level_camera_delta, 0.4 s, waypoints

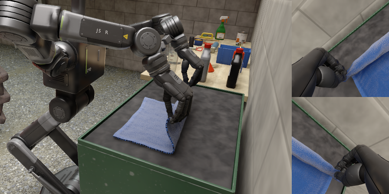R 104 325 588, -3 100 1, 95 3 -31, 0, tips 14 38 124, 20 53 126, 3 51 125, -13 47 122, -28 49 109. L 190 325 850, -3 100 1, -91 -3 42, 0, tips 15 -40 125, 23 -50 126, 5 -51 126, -13 -47 122, -27 -49 109. Camera 438, 3 42 91, 100 -7 0

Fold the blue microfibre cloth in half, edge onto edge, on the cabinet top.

R426526525500500500500t505536481i499478490m501490494r500500500l500500500 L429526526500500500500t505463480i496522488m500513493r500499500
